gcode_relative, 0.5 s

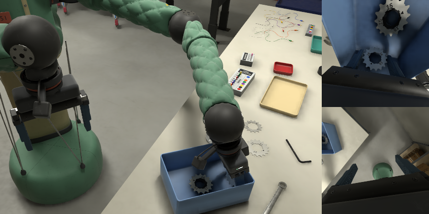R 887 -8 244, 0 0 -100, 0 -100 0, 110. L 1029 376 36, 6 27 -96, -98 22 0, 66. Camera 1383 -39 690, -67 37 -64, 48 88 1

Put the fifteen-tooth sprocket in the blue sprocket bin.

T2 G91 G1 X0.3 Y-0.2 Z0.7 A0.0 B0.0 C0.0 S77.1
